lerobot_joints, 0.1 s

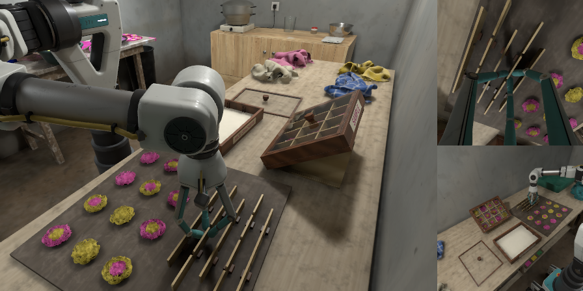R joints 100 39 -102 71 -84 82 23, 658 -214 33, 0 0 -100, -99 -15 0, 9, tips 0 -11 199, 10 6 199, -9 5 200. Torso joints 269. Base. Camera 879 -474 472, -48 68 -56, 82 57 -1
{"j1.pos": 100.2, "j2.pos": 39.3, "j3.pos": -101.9, "j4.pos": 71.0, "j5.pos": -84.2, "j6.pos": 82.2, "j7.pos": 22.7, "grip.pos": 5, "thumb_x.pos": 0.0, "thumb_y.pos": -11.2, "thumb_z.pos": 199.3, "index_x.pos": 9.9, "index_y.pos": 6.0, "index_z.pos": 199.3, "middle_x.pos": -9.1, "middle_y.pos": 5.4, "middle_z.pos": 199.6, "t1.pos": 269.3, "forward.pos": 0.0, "left.pos": 0.0, "turn_left.pos": 0.0}

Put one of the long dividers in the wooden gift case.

{"j1.pos": 100.2, "j2.pos": 39.3, "j3.pos": -101.9, "j4.pos": 71.1, "j5.pos": -84.2, "j6.pos": 82.2, "j7.pos": 22.7, "grip.pos": 1, "thumb_x.pos": 0.0, "thumb_y.pos": -6.8, "thumb_z.pos": 199.3, "index_x.pos": 5.8, "index_y.pos": 3.4, "index_z.pos": 199.3, "middle_x.pos": -4.6, "middle_y.pos": 2.5, "middle_z.pos": 199.7, "t1.pos": 269.3, "forward.pos": 0.0, "left.pos": 0.0, "turn_left.pos": 0.0}
